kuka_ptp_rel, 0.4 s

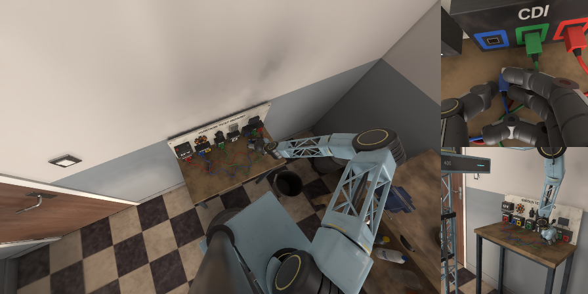R joints -13 89 34 100 -6 -21 35, 474 552 18, 7 61 -79, 95 -29 -13, 12, tips 0 -36 176, 30 -7 165, 0 -1 170, -30 -25 125. Torso joints 854. Base. Head 56 66. Camera -27 253 1132, 23 34 -91, 83 -56 0

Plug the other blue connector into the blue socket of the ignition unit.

PTP_REL {A1 0.13, A2 -0.32, A3 0.01, A4 0.48, A5 0.07, A6 -0.15, A7 0.00}
GRIP(0.0)
